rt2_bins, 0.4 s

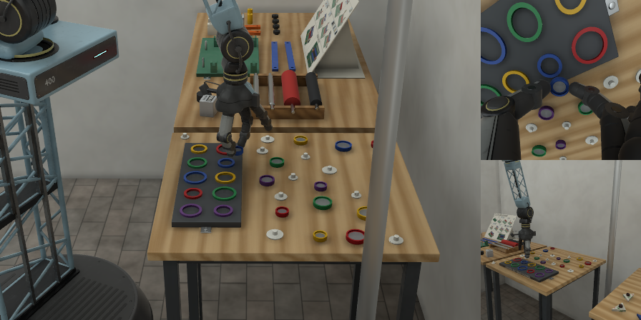R 565 173 72, 1 1 -100, 7 100 1, 27, tips 0 -28 176, 30 115 164, 0 22 178, -30 116 164. Camera 1299 -1281 934, -39 78 -49, 90 44 0

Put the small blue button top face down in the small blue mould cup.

0 115 118 115 128 128 128 234 128 128 128 128 128 128 128 128 128 128 128 128
